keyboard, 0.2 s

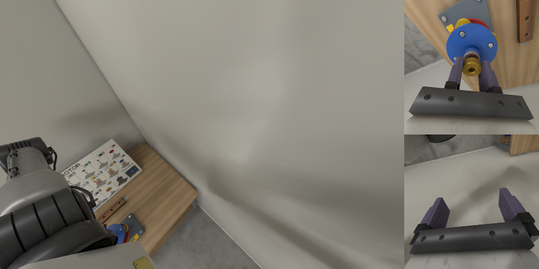R 163 168 -178, 0 100 0, -74 0 67, 94. L -431 774 -43, 0 100 0, -23 0 97, 32. Base. Camera 960, 0 83 55, 100 0 0

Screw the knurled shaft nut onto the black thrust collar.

L> s1 e23 x8
